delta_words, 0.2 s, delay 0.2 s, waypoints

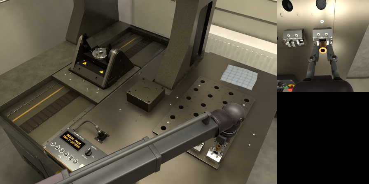R 321 784 519, 0 100 1, 80 0 -59, 16. Camera 1737, 0 69 73, 100 0 0

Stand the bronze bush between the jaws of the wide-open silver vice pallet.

R down 6 tipaway 0 close 16
